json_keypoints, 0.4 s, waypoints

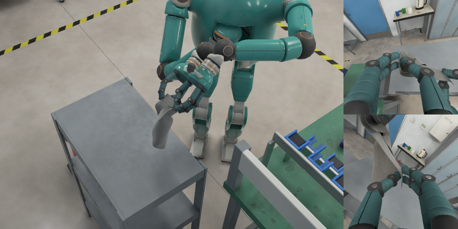R 584 -212 1093, 82 -51 -26, -30 -78 55, 0, tips 0 -6 147, 12 8 148, -12 7 148. L 670 -152 1158, 70 -52 -49, -69 -69 -24, 0, tips 0 7 147, 12 -11 149, -12 -10 146. Camera 1505 -39 2152, -62 -10 -78, -17 99 1
{"right": {"points": [485.3, -151.6, 1124.2, 587.3, -204.5, 1088.0, 581.2, -220.0, 1099.0], "thumb": [0.0, -5.8, 146.7], "index": [11.5, 8.3, 147.7], "middle": [-11.5, 7.2, 147.6]}, "left": {"points": [586.7, -89.2, 1216.6, 663.5, -158.8, 1155.2, 677.2, -145.1, 1160.1], "thumb": [0.0, 6.8, 147.1], "index": [11.5, -10.6, 148.9], "middle": [-11.5, -9.5, 146.0]}}

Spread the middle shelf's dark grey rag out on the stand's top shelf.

{"right": {"points": [496.2, -194.4, 1210.7, 590.4, -254.0, 1165.2, 587.2, -267.0, 1180.1], "thumb": [0.0, 11.1, 138.3], "index": [11.5, -5.3, 141.4], "middle": [-11.5, -5.5, 141.9]}, "left": {"points": [604.9, -86.0, 1200.9, 668.0, -171.2, 1143.7, 684.0, -160.6, 1149.2], "thumb": [0.0, -13.9, 136.3], "index": [11.5, 8.2, 140.5], "middle": [-11.5, 0.0, 142.0]}}
